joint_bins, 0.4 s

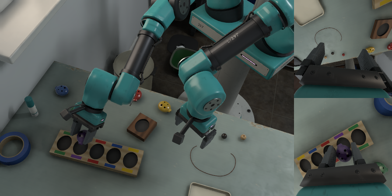R joints -17 79 37 -32 35 19, 942 14 74, 58 14 -80, 24 -97 0, 44. L joints -5 42 86 -24 56 19, 700 263 159, 0 0 -100, 0 -100 0, 94. Camera 1141 501 963, -42 -42 -81, -75 66 4

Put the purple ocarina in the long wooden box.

131 142 113 117 112 136 92 128 128 128 128 128 128 255
